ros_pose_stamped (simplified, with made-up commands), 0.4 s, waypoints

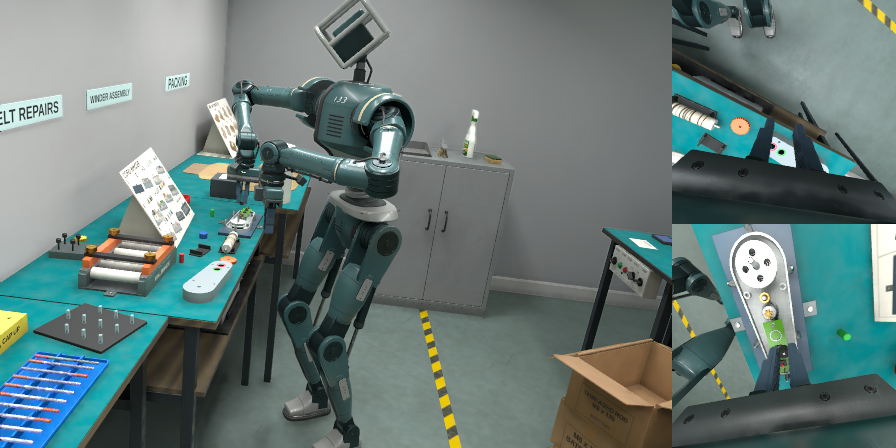R 307 -224 81, 0 -1 -100, 87 -49 1, 13. L 398 240 144, 0 0 -100, 23 97 0, 27. Base. Camera 991 1621 644, -48 -82 -30, -88 47 12
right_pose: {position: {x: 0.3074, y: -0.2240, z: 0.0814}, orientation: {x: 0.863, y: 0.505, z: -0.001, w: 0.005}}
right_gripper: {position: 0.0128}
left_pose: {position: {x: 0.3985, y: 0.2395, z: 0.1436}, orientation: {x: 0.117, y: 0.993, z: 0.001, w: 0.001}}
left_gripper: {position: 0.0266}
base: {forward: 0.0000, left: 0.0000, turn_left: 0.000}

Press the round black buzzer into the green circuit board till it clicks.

right_pose: {position: {x: 0.3025, y: -0.2095, z: 0.0581}, orientation: {x: 0.865, y: 0.501, z: -0.001, w: -0.001}}
right_gripper: {position: 0.0079}
left_pose: {position: {x: 0.3984, y: 0.2393, z: 0.1436}, orientation: {x: 0.117, y: 0.993, z: 0.001, w: 0.001}}
base: {forward: 0.0000, left: 0.0001, turn_left: 0.000}
